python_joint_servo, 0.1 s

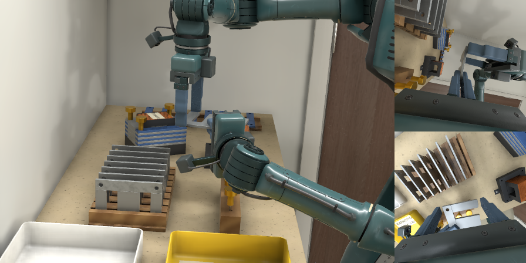R joints 81 26 -78 93 82 -100 89, 476 -89 179, 0 -2 -100, -41 -91 2, 90. L joints 17 16 -27 98 102 -57 19, 435 -39 167, 9 -100 0, 1 0 100, 5. Torso joints 429. Base. Camera 646 1118 553, -15 -94 -32, -99 14 5
right.servo_j([1.416, 0.452, -1.354, 1.616, 1.433, -1.741, 1.559])
right.gripper.move(0.090)
left.servo_j([0.303, 0.279, -0.474, 1.711, 1.782, -0.992, 0.339])
left.gripper.move(0.005)
torso.move(0.429)
base.move(0.000, 0.000, 0.000)

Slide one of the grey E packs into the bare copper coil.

right.servo_j([1.416, 0.454, -1.352, 1.619, 1.436, -1.742, 1.559])
left.servo_j([0.302, 0.278, -0.473, 1.711, 1.785, -0.992, 0.337])
left.gripper.move(0.000)
